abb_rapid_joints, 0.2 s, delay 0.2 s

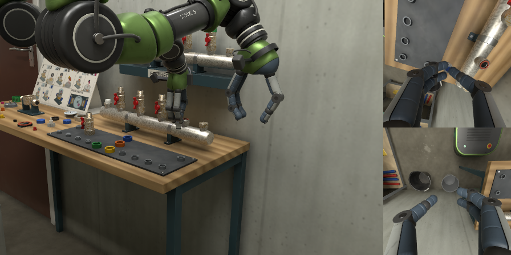R joints 9 -12 120 -39 -95 -111, 379 -335 195, 0 0 -100, -8 100 0, 37, tips 0 -28 146, 12 27 147, -12 27 147. L joints -38 9 82 -36 -68 -118, 503 -29 107, 3 1 -100, 96 29 3, 1, tips 0 12 145, 12 -7 146, -12 -7 146. Torso joints 790. Base. Camera -298 -688 375, 77 58 -28, 61 -79 3
T_ROB_R: MoveAbsJ [8.5,-12.2,120.0,-38.8,-95.4,-111.5], vmax, fine, tool0;
T_ROB_R: g_MoveTo 37.1;
T_ROB_R: Set_thumb [0.0,-27.6,145.6];
T_ROB_R: Set_index [11.5,26.6,146.6];
T_ROB_R: Set_middle [-11.5,26.6,146.6];
T_ROB_L: MoveAbsJ [-38.1,9.1,81.8,-36.1,-67.9,-118.0], vmax, fine, tool0;
T_ROB_L: g_MoveTo 1.1;
T_ROB_L: Set_thumb [0.0,11.5,144.8];
T_ROB_L: Set_index [11.5,-6.6,146.1];
T_ROB_L: Set_middle [-11.5,-6.7,145.5];
Set_torso [789.8];
Set_base [0.0,0.0,0.0];

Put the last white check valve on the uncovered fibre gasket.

T_ROB_R: MoveAbsJ [8.5,-12.3,120.0,-38.8,-95.4,-111.5], vmax, fine, tool0;
T_ROB_R: Set_thumb [0.0,-27.9,145.6];
T_ROB_R: Set_index [11.5,26.2,147.0];
T_ROB_R: Set_middle [-11.5,26.2,147.0];
T_ROB_L: MoveAbsJ [-30.3,15.0,79.4,-33.5,-65.8,-126.8], vmax, fine, tool0;
T_ROB_L: g_MoveTo 0.0;
T_ROB_L: Set_thumb [0.0,7.7,143.4];
T_ROB_L: Set_index [11.5,-3.6,144.3];
T_ROB_L: Set_middle [-11.5,-4.1,144.3];
Set_base [-0.1,0.1,0.0];
